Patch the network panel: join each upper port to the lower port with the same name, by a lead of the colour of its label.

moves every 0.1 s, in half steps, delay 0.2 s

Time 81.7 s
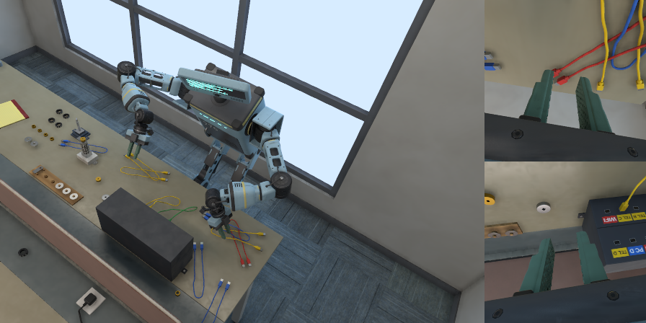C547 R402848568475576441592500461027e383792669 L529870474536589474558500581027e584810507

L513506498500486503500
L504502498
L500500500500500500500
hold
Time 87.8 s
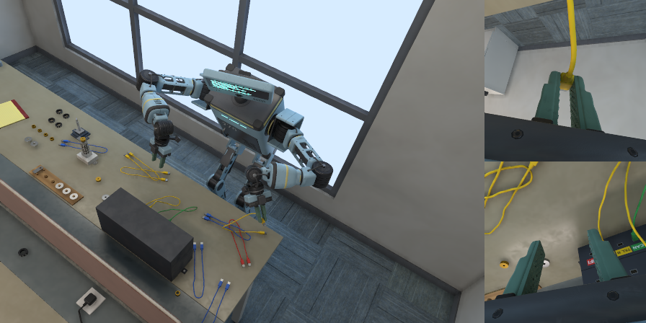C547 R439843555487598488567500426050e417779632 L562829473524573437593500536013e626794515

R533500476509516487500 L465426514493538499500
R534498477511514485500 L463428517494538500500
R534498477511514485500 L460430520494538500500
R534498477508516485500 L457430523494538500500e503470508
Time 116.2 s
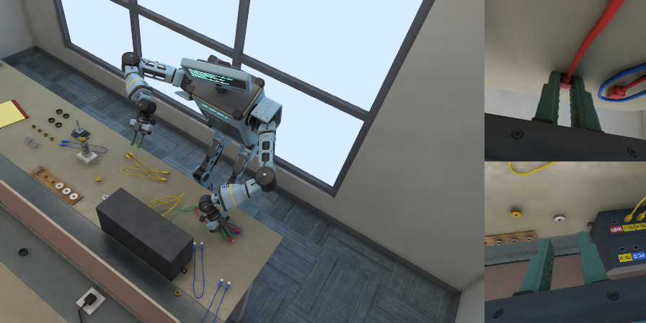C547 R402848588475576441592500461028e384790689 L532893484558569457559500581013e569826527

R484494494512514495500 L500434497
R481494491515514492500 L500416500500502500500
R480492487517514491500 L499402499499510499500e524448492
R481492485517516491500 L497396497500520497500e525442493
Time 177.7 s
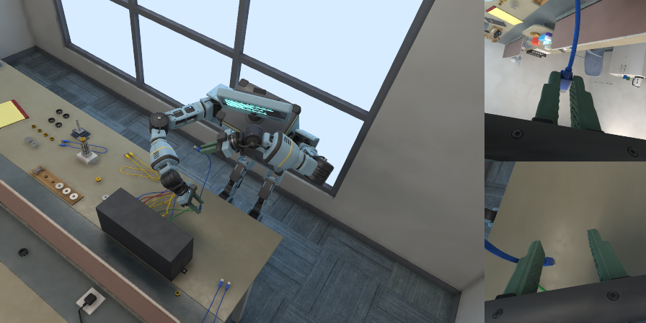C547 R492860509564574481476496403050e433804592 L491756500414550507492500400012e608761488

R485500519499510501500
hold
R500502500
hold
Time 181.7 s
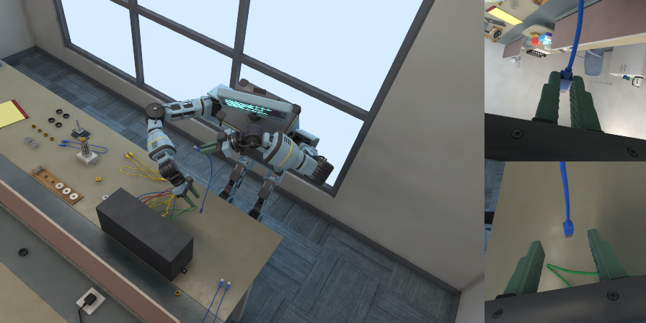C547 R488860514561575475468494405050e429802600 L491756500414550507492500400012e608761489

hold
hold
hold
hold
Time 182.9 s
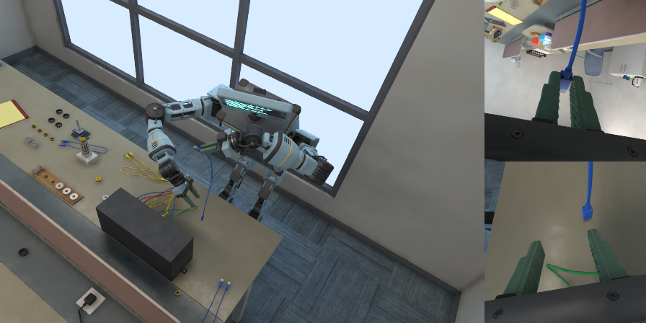C547 R488860514561575475468494405050e429802600 L491756500414550507492500400012e608761489

hold
hold
hold
hold
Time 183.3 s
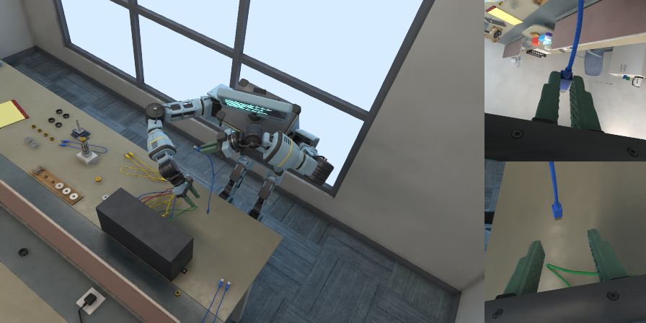C547 R488860514561575475468494405050e429802600 L491756500414550507492500400012e608761489

hold
hold
hold
hold
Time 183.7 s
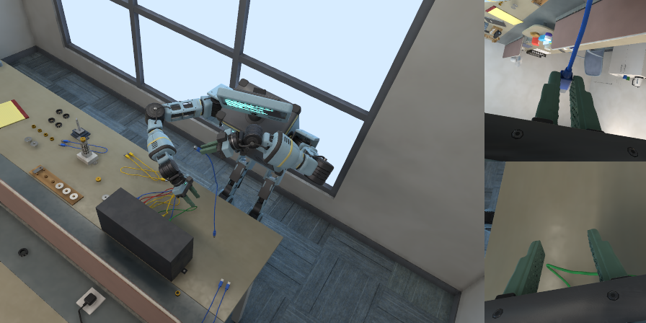C547 R488860514561575475468494405050e429802600 L491756500414550507492500400012e608761489

hold
hold
hold
hold
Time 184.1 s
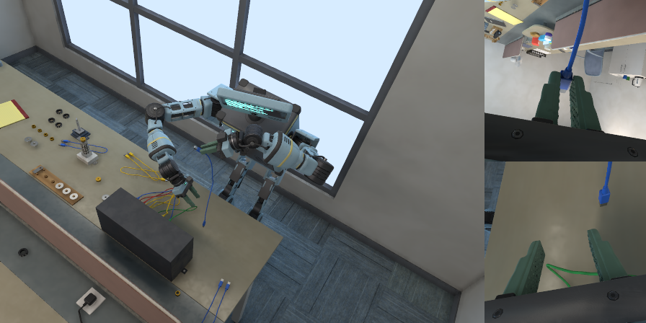C547 R488860514561575475468494405050e429802600 L491756500414550507492500400012e608761489

hold
hold
hold
hold
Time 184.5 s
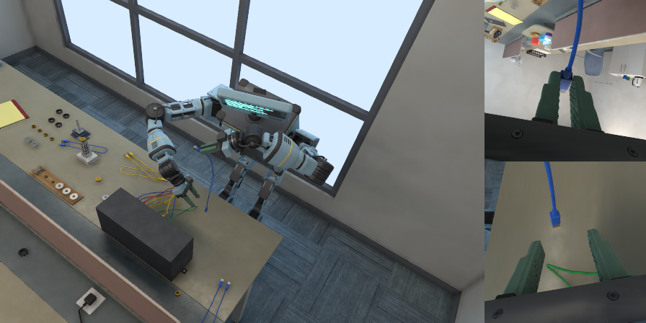C547 R488860514561575475468494405050e429802600 L491756500414550507492500400012e608761489

hold
hold
hold
hold
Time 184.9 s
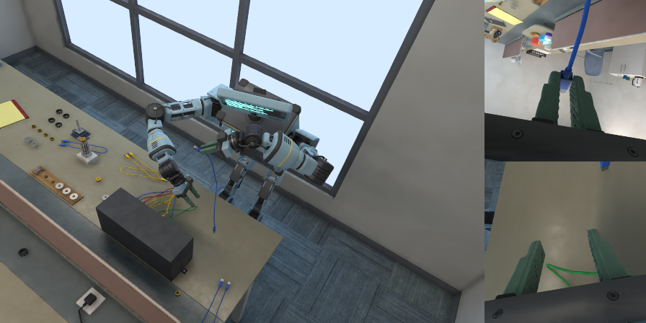C547 R488860514561575475468494405050e429802600 L491756500414550507492500400012e608761489

hold
hold
hold
hold
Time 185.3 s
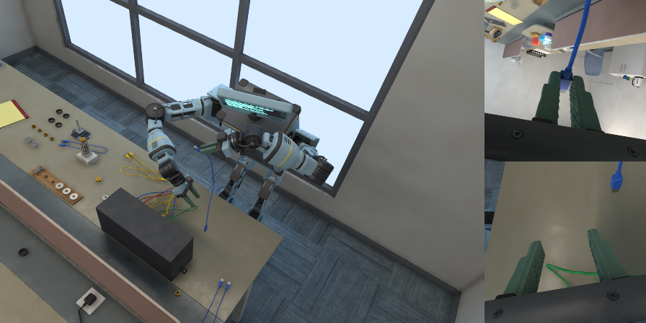C547 R488860514561575475468494405050e429802600 L491756500414550507492500400012e608761489

hold
hold
hold
hold
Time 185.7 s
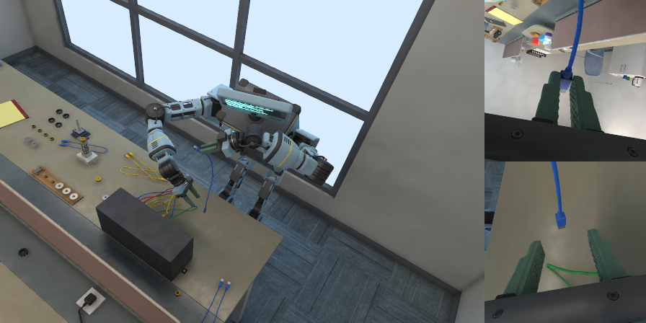C547 R488860514561575475468494405050e429802600 L491756500414550507492500400012e608761489

hold
hold
hold
hold
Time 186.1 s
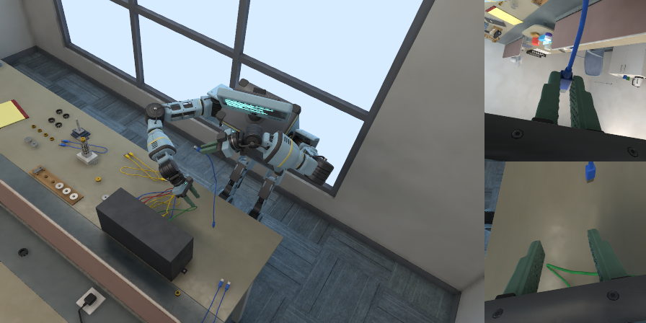C547 R488860514561575475468494405050e429802600 L491756500414550507492500400012e608761489

hold
hold
hold
hold
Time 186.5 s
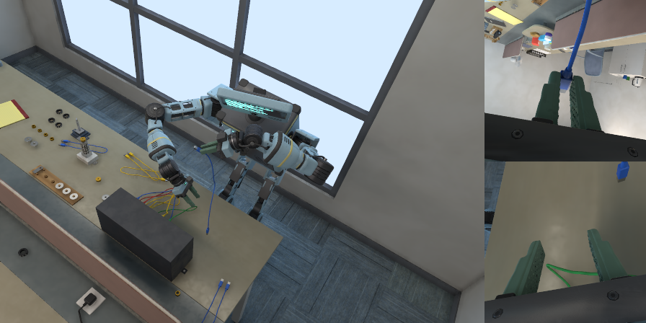C547 R488860514561575475468494405050e429802600 L491756500414550507492500400012e608761489

hold
hold
hold
hold
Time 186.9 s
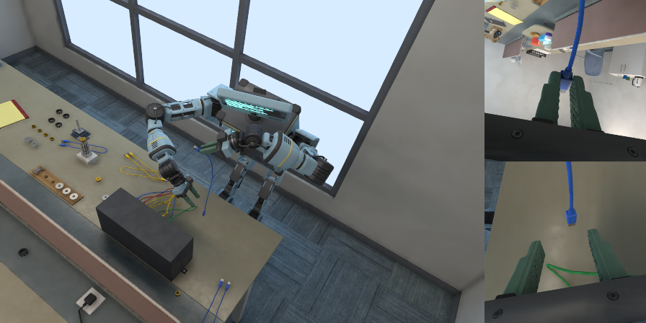C547 R488860514561575475468494405050e429802600 L491756500414550507492500400012e608761489

hold
hold
hold
hold
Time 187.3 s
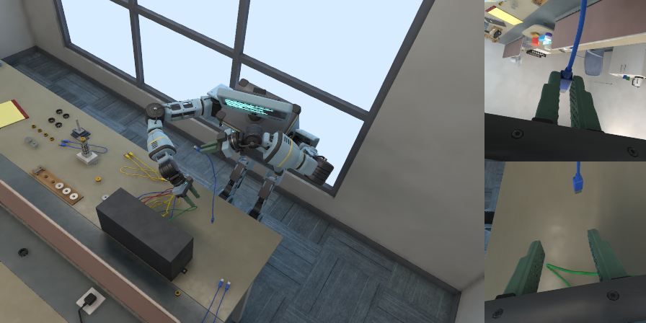C547 R488860514561575475468494405050e429802600 L491756500414550507492500400012e608761489

hold
hold
hold
hold
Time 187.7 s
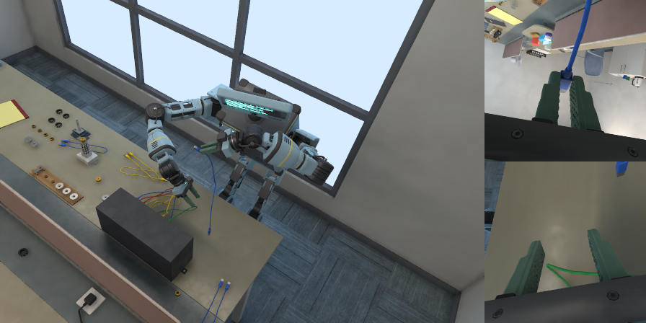C547 R488860514561575475468494405050e429802600 L491756500414550507492500400012e608761489

hold
hold
hold
hold
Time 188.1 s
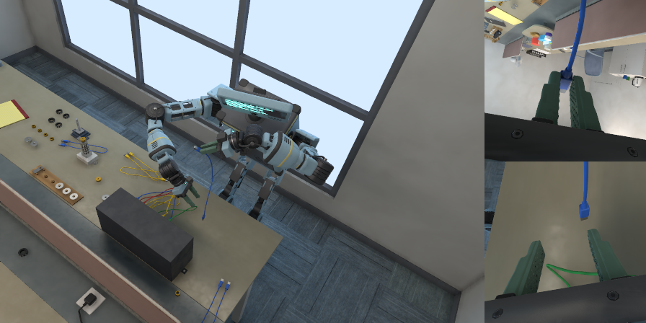C547 R488860514561575475468494405050e429802600 L491756500414550507492500400012e608761489

hold
hold
hold
hold
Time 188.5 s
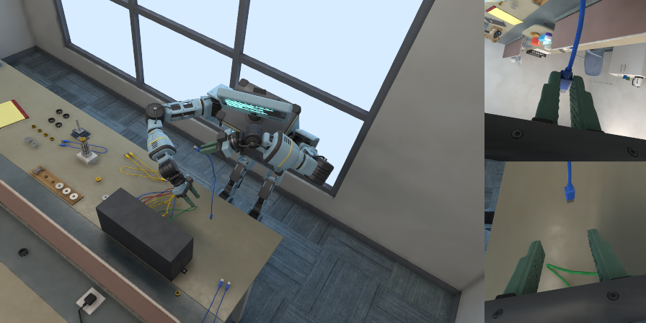C547 R488860514561575475468494405050e429802600 L491756500414550507492500400012e608761489

hold
hold
hold
hold
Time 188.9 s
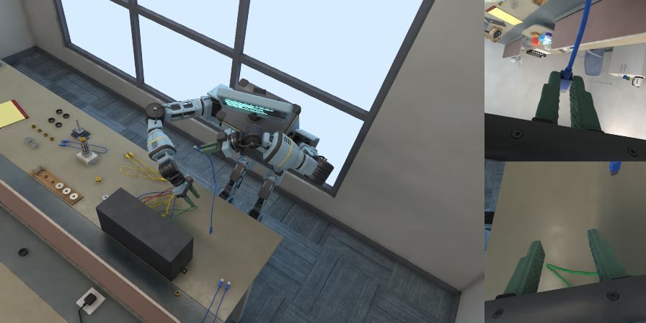C547 R488860514561575475468494405050e429802600 L491756500414550507492500400012e608761489

hold
hold
hold
hold
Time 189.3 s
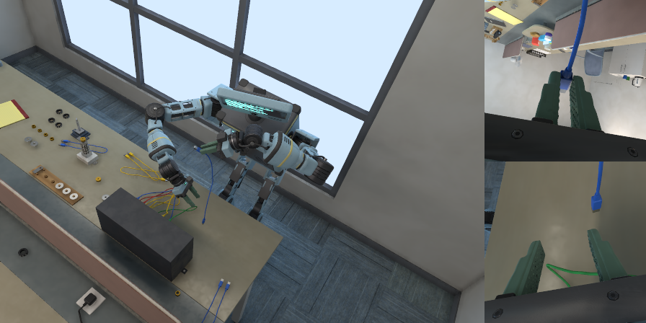C547 R488860514561575475468494405050e429802600 L491756500414550507492500400012e608761489

hold
hold
hold
hold
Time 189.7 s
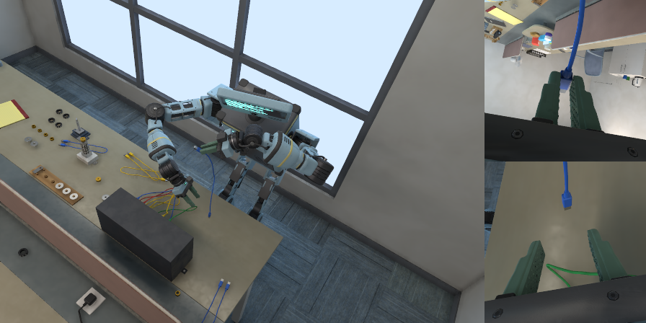C547 R488860514561575475468494405050e429802600 L491756500414550507492500400012e608761489

hold
hold
hold
hold
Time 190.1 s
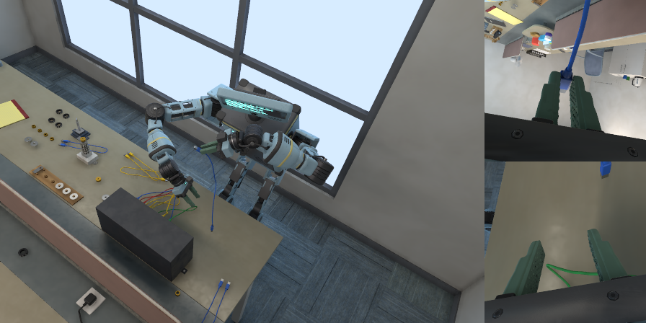C547 R488860514561575475468494405050e429802600 L491756500414550507492500400012e608761489

hold
hold
hold
hold
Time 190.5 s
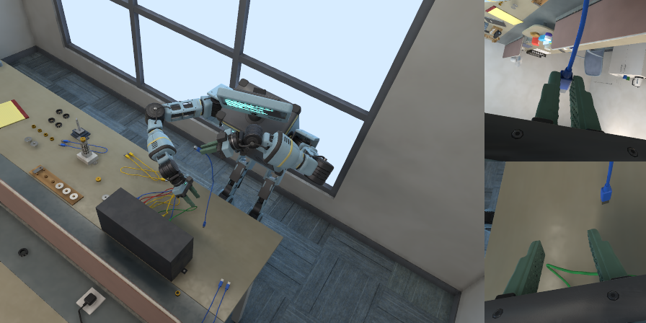C547 R488860514561575475468494405050e429802600 L491756500414550507492500400012e608761489

hold
hold
hold
hold
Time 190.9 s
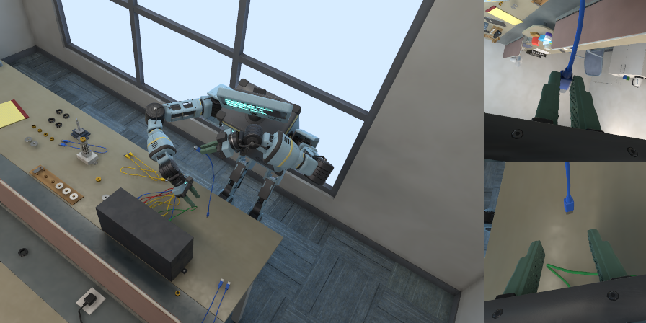C547 R488860514561575475468494405050e429802600 L491756500414550507492500400012e608761489

hold
hold
hold
hold
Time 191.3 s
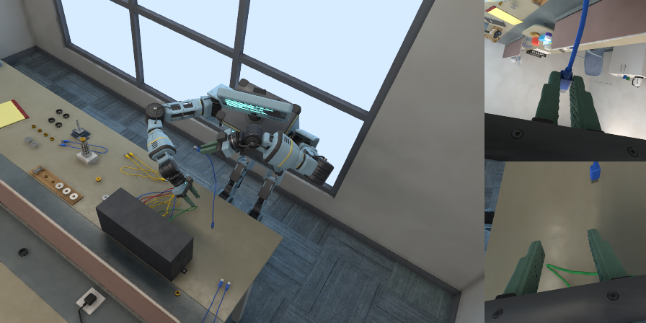C547 R488860514561575475468494405050e429802600 L491756500414550507492500400012e608761489

hold
hold
hold
hold
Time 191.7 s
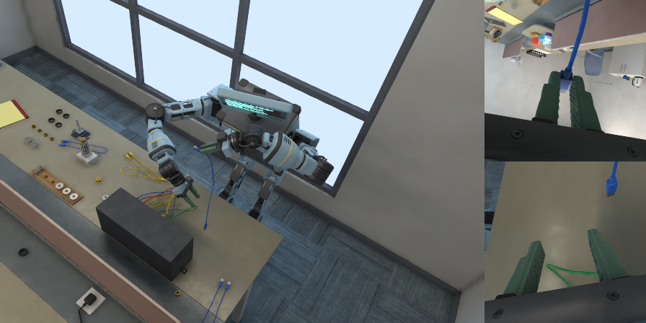C547 R488860514561575475468494405050e429802600 L491756500414550507492500400012e608761489

hold
hold
hold
hold
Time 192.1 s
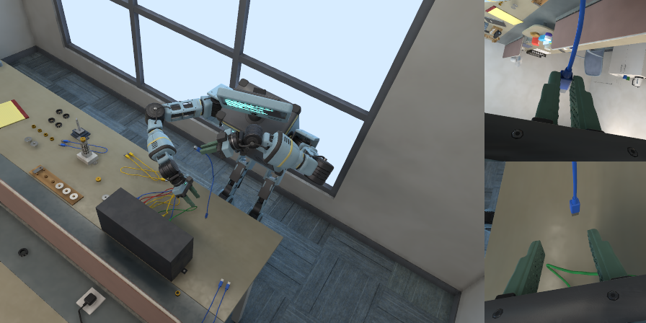C547 R488860514561575475468494405050e429802600 L491756500414550507492500400012e608761489

hold
hold
hold
hold
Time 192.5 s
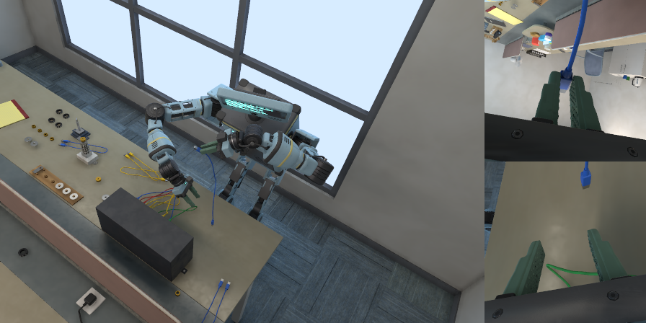C547 R488860514561575475468494405050e429802600 L491756500414550507492500400012e608761489

hold
hold
hold
hold
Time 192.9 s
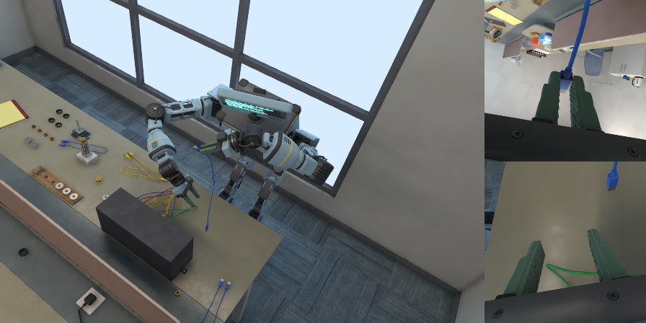C547 R488860514561575475468494405050e429802600 L491756500414550507492500400012e608761489

hold
hold
hold
hold
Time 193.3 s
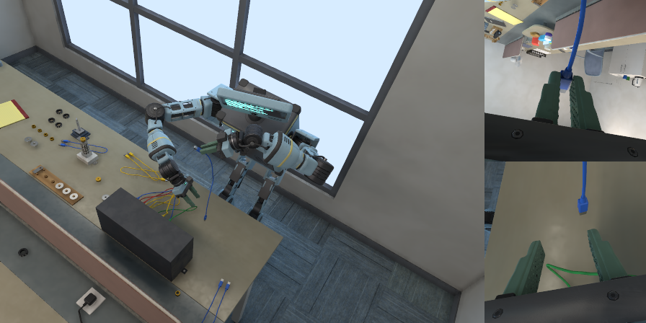C547 R488860514561575475468494405050e429802600 L491756500414550507492500400012e608761489

hold
hold
hold
hold
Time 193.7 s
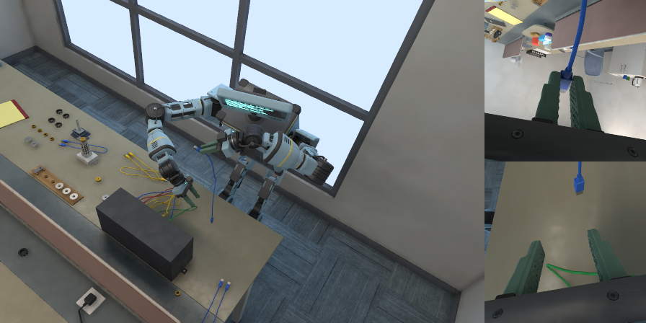C547 R488860514561575475468494405050e429802600 L491756500414550507492500400012e608761489

hold
hold
hold
hold
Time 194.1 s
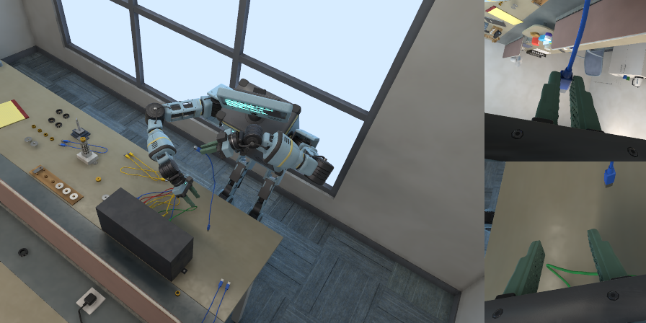C547 R488860514561575475468494405050e429802600 L491756500414550507492500400012e608761489

hold
hold
hold
hold
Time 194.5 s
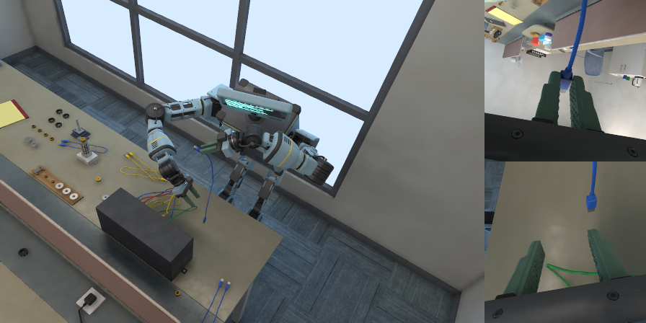C547 R488860514561575475468494405050e429802600 L491756500414550507492500400012e608761489

hold
hold
hold
hold
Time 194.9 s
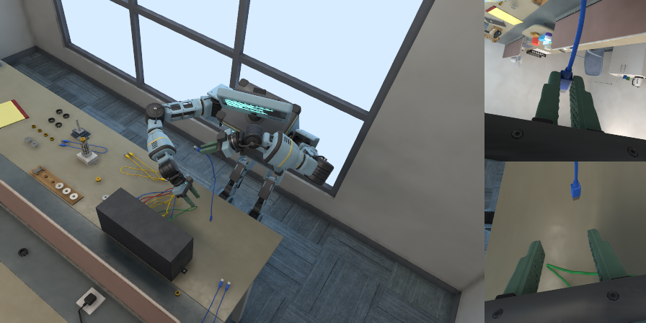C547 R488860514561575475468494405050e429802600 L491756500414550507492500400012e608761489

hold
hold
hold
hold
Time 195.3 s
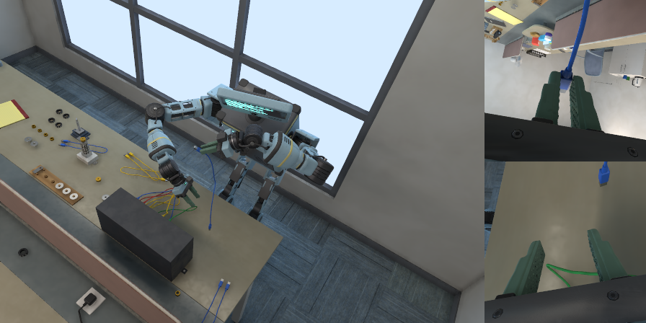C547 R488860514561575475468494405050e429802600 L491756500414550507492500400012e608761489

hold
hold
hold
hold
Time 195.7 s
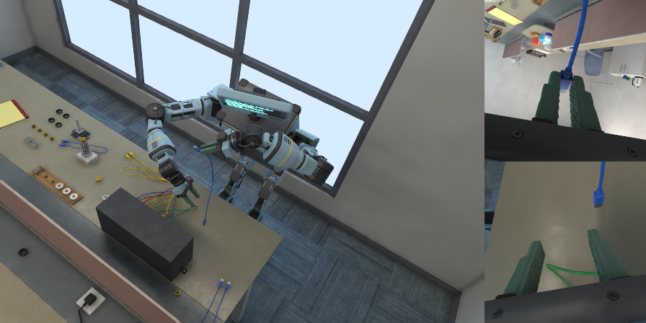C547 R488860514561575475468494405050e429802600 L491756500414550507492500400012e608761489

hold
hold
hold
hold
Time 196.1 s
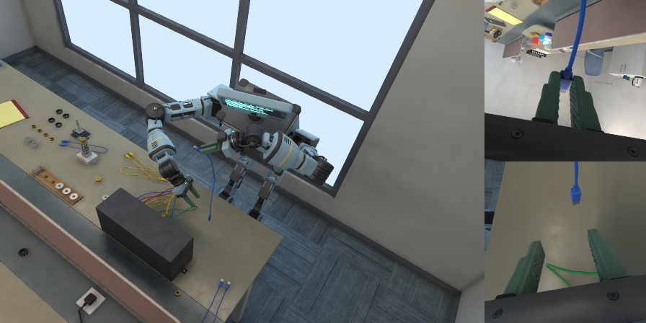C547 R488860514561575475468494405050e429802600 L491756500414550507492500400012e608761489

hold
hold
hold
hold
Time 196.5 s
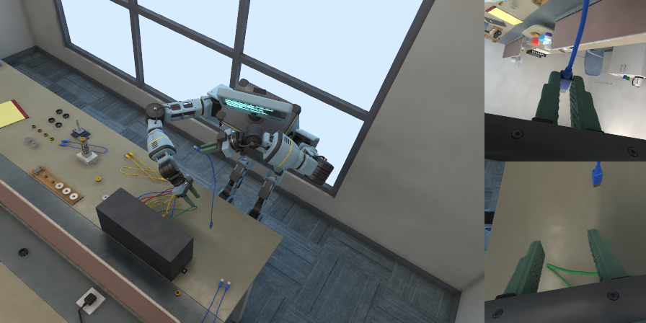C547 R488860514561575475468494405050e429802600 L491756500414550507492500400012e608761489

hold
hold
hold
hold
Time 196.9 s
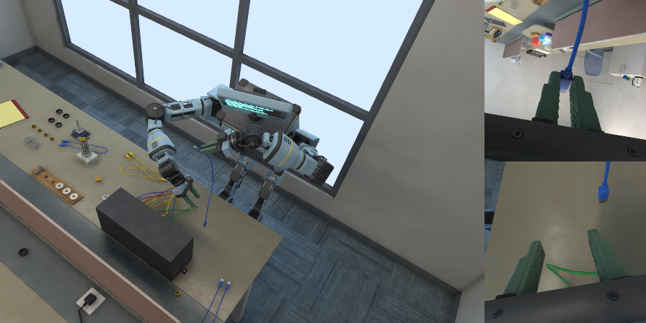C547 R488860514561575475468494405050e429802600 L491756500414550507492500400012e608761489

hold
hold
hold
hold
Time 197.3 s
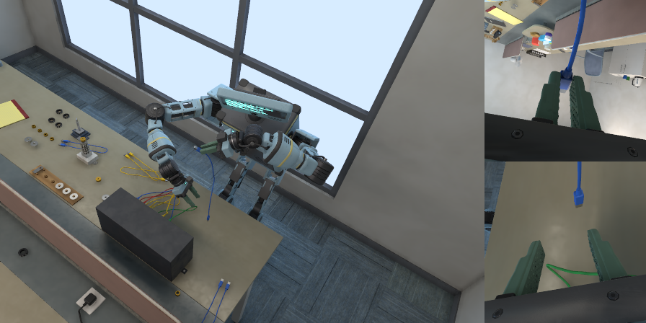C547 R488860514561575475468494405050e429802600 L491756500414550507492500400012e608761489

hold
hold
hold
hold
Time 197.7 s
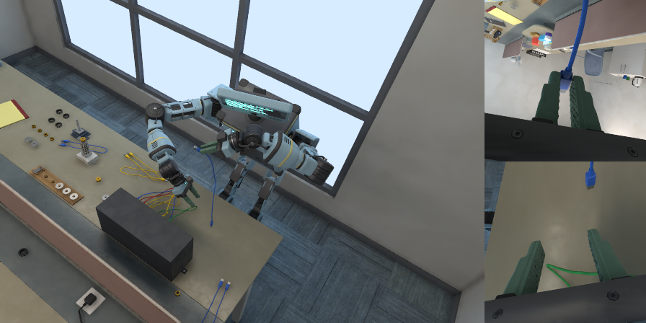C547 R488860514561575475468494405050e429802600 L491756500414550507492500400012e608761489

hold
hold
hold
hold
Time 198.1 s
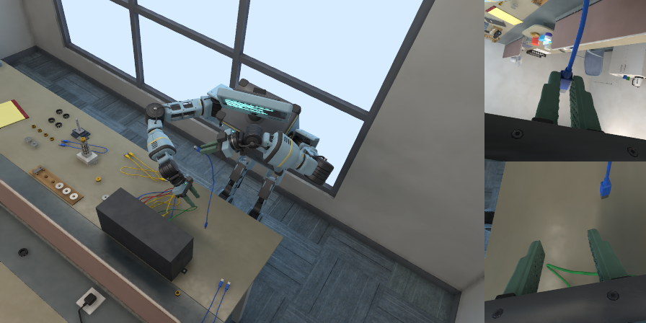C547 R488860514561575475468494405050e429802600 L491756500414550507492500400012e608761489

hold
hold
hold
hold
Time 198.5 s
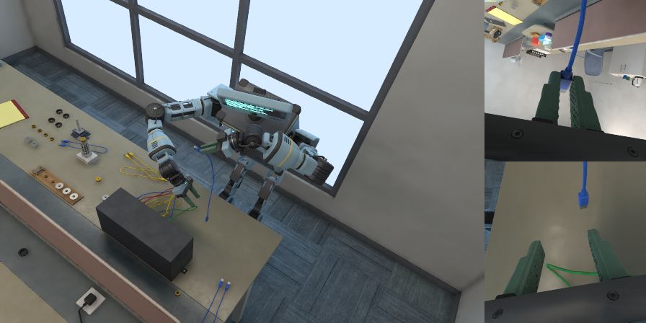C547 R488860514561575475468494405050e429802600 L491756500414550507492500400012e608761489

hold
hold
hold
hold
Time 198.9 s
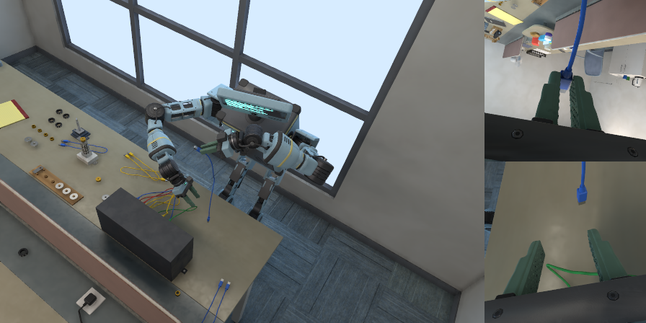C547 R488860514561575475468494405050e429802600 L491756500414550507492500400012e608761489

hold
hold
hold
hold
